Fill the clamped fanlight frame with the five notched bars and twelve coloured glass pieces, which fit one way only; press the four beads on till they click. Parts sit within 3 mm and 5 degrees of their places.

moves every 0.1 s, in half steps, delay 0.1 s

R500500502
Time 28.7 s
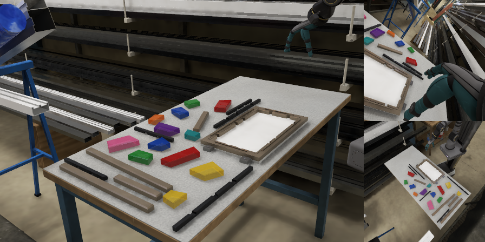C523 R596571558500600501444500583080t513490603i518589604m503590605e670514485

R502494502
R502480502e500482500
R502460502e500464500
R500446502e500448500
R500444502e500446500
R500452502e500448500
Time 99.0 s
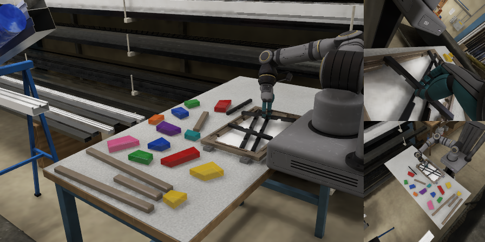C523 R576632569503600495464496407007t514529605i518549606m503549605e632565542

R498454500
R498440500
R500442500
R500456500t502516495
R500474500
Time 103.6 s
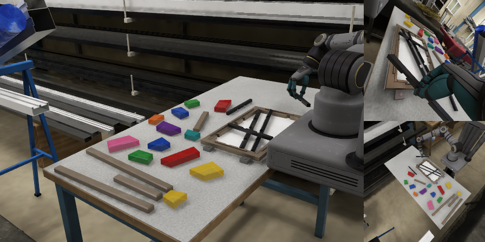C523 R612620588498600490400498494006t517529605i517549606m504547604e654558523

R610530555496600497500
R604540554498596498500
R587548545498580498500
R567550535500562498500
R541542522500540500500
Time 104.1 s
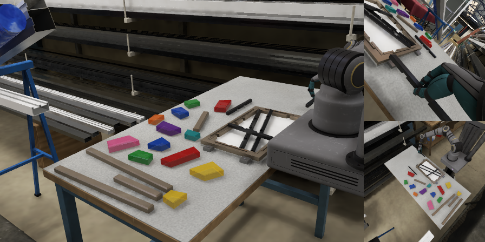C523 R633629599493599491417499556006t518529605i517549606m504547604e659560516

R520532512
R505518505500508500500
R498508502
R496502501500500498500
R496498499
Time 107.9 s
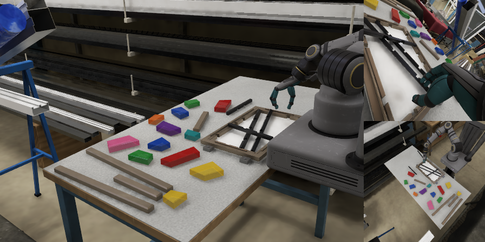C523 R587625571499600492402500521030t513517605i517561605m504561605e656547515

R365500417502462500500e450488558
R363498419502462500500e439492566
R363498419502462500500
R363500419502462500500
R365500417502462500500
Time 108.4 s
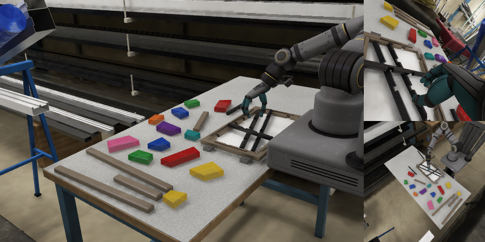C523 R558625554501600494400501492030t513517605i517561605m504561605e644543528

R365500417502462502500
R365498417502462502500
R365500419502462502500
R365500419502462500500e368526542
R365500419502462500500e364534531
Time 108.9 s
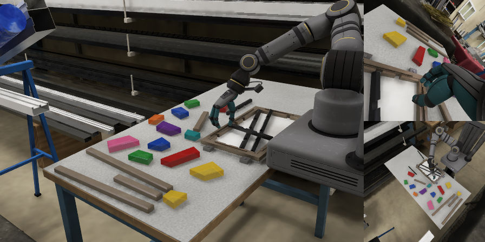C523 R525625534503600496408501462030t513517605i517561605m504561605e614543543

R367500418502462502500e362534517
R372500421502464502500e363534503
R391500432502470502500e385534494
R414502449502476502500
R449504470
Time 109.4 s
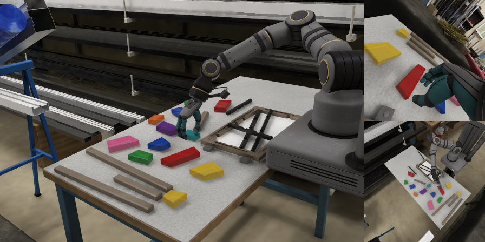C523 R500625519503600497420501440030t513517605i517561605m504561605e590550545

R474506485500492502500
R493506495
hold
hold
hold
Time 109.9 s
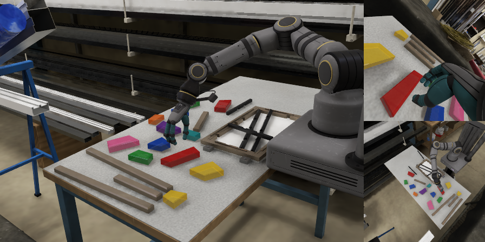C523 R493626515503600498424501435030t513517605i517561605m504561605e583553544

hold
R500498502
B499497500
B495490500
B490478499
B484466499
B479456499
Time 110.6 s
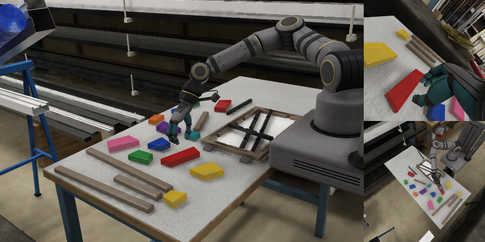C523 R497627516503600498424501435030t513517605i517561605m504561605e587553546

B475449499
B473443499
B472439499
B471438499
B472440499
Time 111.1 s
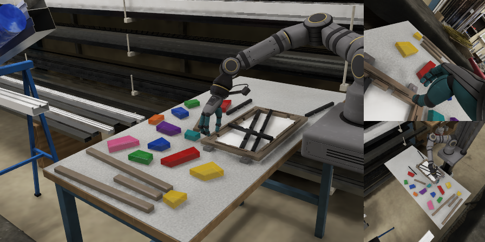C523 R524626529503600498424501435030t513517605i517561605m504561605e614553558

B474445499
B477451499
B481460499
B486471500
B492483500
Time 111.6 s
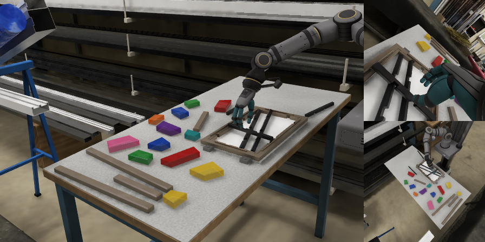C523 R551626542502600498424500435030t513517605i517561605m504561605e641553571

hold
hold
hold
hold
hold
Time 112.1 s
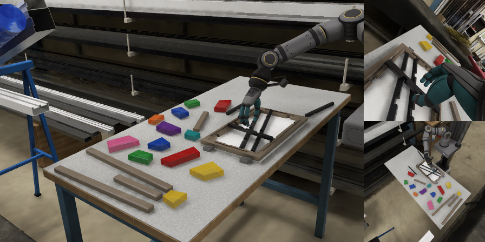C523 R555626544503600498424501435030t513517605i517561605m504561605e645553573

R496516491502498500500t500505500i500495500m500496500
R489534484502498498500i500494500
R491540484t500505500i500494500m500496500
R494530491t500505500i500494500m500496500
R500516498t500504500i500494500m499496500
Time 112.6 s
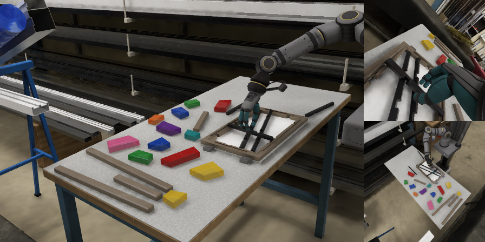C523 R554631542504600499424502435020t513523605i517555606m504556605e642555572

R500506500t500504500i500494500m499496500
Rt500504500i500493499m500496500
Rt500501500i500498499m500496500
Rt500500499m500495500
Rm500495500
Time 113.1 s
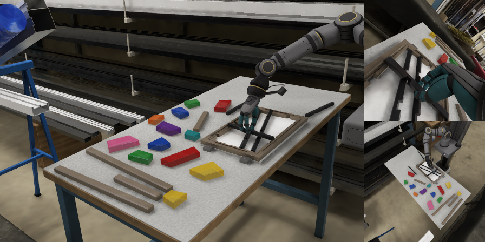C523 R554633541503600499424502435012t513525605i518549606m503550605e641556572

Rt500504499i500498500m501500500
Rt500510498i500495499m500500499
Rt501515496i500492497m500498498
Rt501515496i499491497m500496498
Ri499490496m500495498
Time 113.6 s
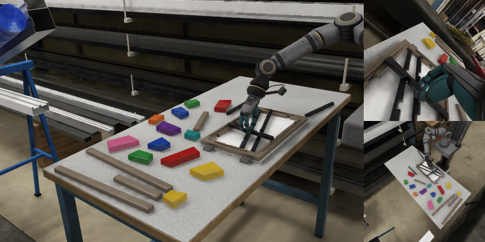C523 R554633542503600499424502435009t513527604i518549606m503550605e641556572

hold
hold
R500486500
R502474500
R504464503502502500500
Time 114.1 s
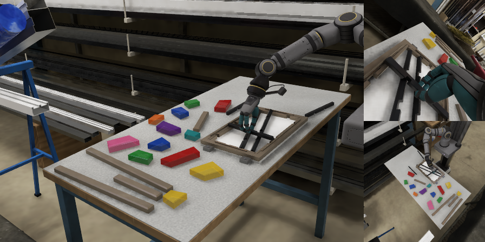C523 R554632542503600499424502435009t513527604i517549605m503549605e641555572

R510462510502506500500
R527472530500516500500
R547484554500528502500
R572496581500542502500
R590498603500554502500e602452501
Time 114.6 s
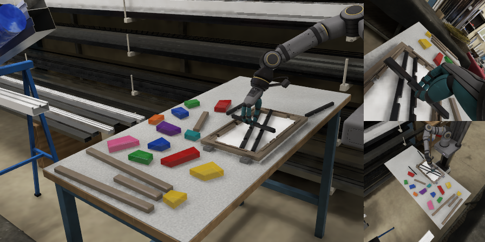C523 R557626546503600499419502441009t513527605i517549605m503549605e647549572

R600500615500562500500e607448492
R606500618500564500500
R606500618500564500500
R606498618502564500500
R606498618502564500500
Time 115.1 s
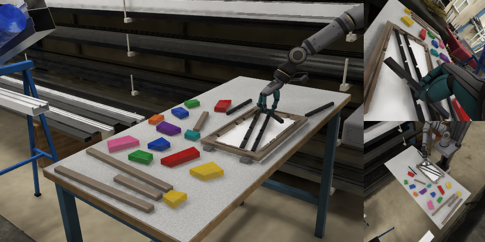C523 R578626569501600498402501481009t513527605i517548605m503549605e669538570

R606500618502564500500
R608500620502564500500
R606500620502564500500
R606500618502564498500
R601502613502562498500
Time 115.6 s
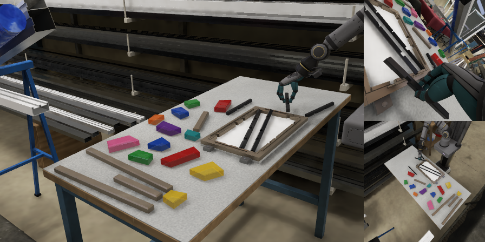C523 R601626595499600499404500529009t513527605i517548605m503549605e681530563

R585512598502554498500
R567522576502542500500
R542532549500526500500
R522532524500514498500
R506524509
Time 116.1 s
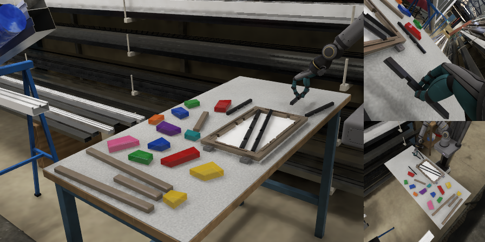C523 R619629614499600500421499562009t513527605i517548605m503549605e681528561

hold
hold
hold
hold
R498512498
R498522498502498500500
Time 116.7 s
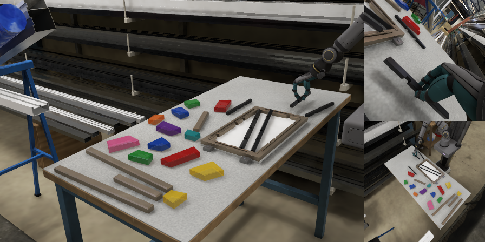C523 R620633615500600500423500563009t513527605i517548605m503549605e678528563

R496530497
R498526500
R498522500
R498516500
R500510500
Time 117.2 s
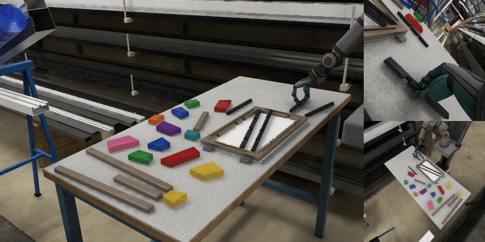C523 R619638615500600501422499563009t513527605i517548605m503549605e676531565

hold
R500502500
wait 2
R500502500t501510497i500493497m500497498
R500500500t500503499i500498499m500499499
R500488500t500499500i500501500m500501500
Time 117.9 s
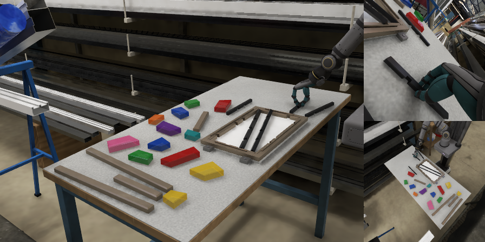C523 R619639615500600501422499563009t513527605i517549605m503549605e676532565

R500470500t500499500i500501500m500501500
R498448500t500498500i500502500m500502500
R493436495t500498500i500503500m500503500
R478440477498498500500t500496500i500507500m500506500
R462456456496494497500
